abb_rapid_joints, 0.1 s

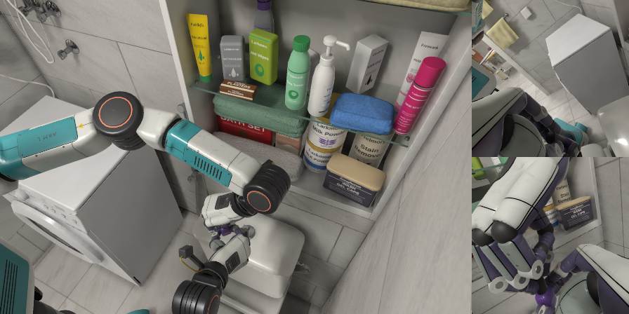R joints 36 36 -48 114 -139 44 -102, 510 31 1030, 0 83 -56, 100 1 1, 20, tips 14 30 122, 22 64 123, 6 65 123, -8 29 65, -17 31 57. L joints 100 4 -109 58 120 -113 -159, 510 36 1070, 0 0 -100, 86 -51 0, 7, tips 15 -36 121, 24 -57 122, 6 -59 122, -8 -31 75, -18 -31 67. Torso joints 479. Camera 465 -319 1755, 16 61 -78, 94 -32 -6
T_ROB_R: MoveAbsJ [36.4,35.7,-47.9,114.1,-138.6,44.2,-102.3], vmax, fine, tool0;
T_ROB_R: g_MoveTo 19.9;
T_ROB_R: Set_thumb [14.1,29.6,121.5];
T_ROB_R: Set_index [22.4,63.9,123.0];
T_ROB_R: Set_middle [6.4,65.0,122.7];
T_ROB_R: Set_ring [-7.7,28.8,64.7];
T_ROB_R: Set_little [-16.6,30.7,56.5];
T_ROB_L: MoveAbsJ [99.8,4.2,-109.4,57.9,120.0,-113.4,-158.8], vmax, fine, tool0;
T_ROB_L: g_MoveTo 7.4;
T_ROB_L: Set_thumb [15.4,-35.9,121.1];
T_ROB_L: Set_index [23.8,-57.3,121.7];
T_ROB_L: Set_middle [5.8,-59.4,122.3];
T_ROB_L: Set_ring [-8.2,-30.7,75.2];
T_ROB_L: Set_little [-17.6,-31.2,67.1];
Set_torso [479.4];

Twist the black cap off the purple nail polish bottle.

T_ROB_R: MoveAbsJ [36.4,35.5,-48.0,114.1,-138.8,44.3,-102.3], vmax, fine, tool0;
T_ROB_R: g_MoveTo 5.1;
T_ROB_R: Set_thumb [17.2,58.6,108.6];
T_ROB_R: Set_index [20.6,46.1,117.9];
T_ROB_R: Set_middle [5.2,50.1,116.5];
T_ROB_R: Set_ring [-8.0,29.1,63.4];
T_ROB_R: Set_little [-16.5,30.8,57.8];
T_ROB_L: MoveAbsJ [99.8,4.3,-109.4,58.1,120.0,-113.4,-158.7], vmax, fine, tool0;
T_ROB_L: g_MoveTo 0.0;
T_ROB_L: Set_thumb [16.4,-47.9,117.1];
T_ROB_L: Set_index [21.8,-50.3,119.7];
T_ROB_L: Set_middle [5.8,-52.4,119.4];
T_ROB_L: Set_ring [-8.2,-29.7,71.2];
T_ROB_L: Set_little [-15.6,-31.2,63.1];
